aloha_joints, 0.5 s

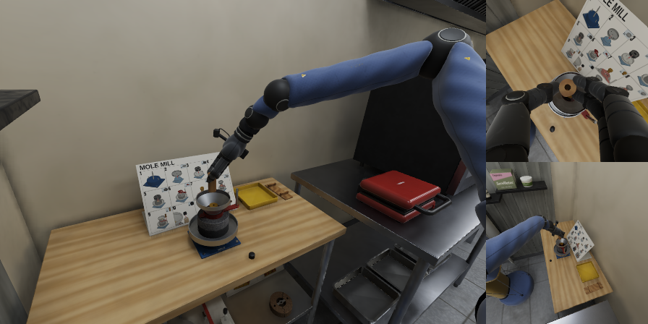R joints 136 29 -127 110 -36 14 -143, 813 -5 306, 37 40 -84, 76 -65 2, 20, tips 0 -23 176, 15 19 177, -15 20 178. Torso joints 623. Base. Camera 146 287 666, 78 -49 -39, -51 -86 5
[2.374, 0.511, -2.210, 1.928, -0.637, 0.242, -2.490, 0.13, 0.000, -0.023, 0.176, 0.015, 0.019, 0.177, -0.015, 0.020, 0.178, 0.623, 0.000, 0.000, 0.000]

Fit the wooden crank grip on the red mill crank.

[2.443, 0.705, -2.256, 1.932, -0.724, 0.389, -2.737, 0.04, 0.000, -0.012, 0.172, 0.015, 0.011, 0.175, -0.015, 0.011, 0.175, 0.623, 0.000, 0.000, 0.000]
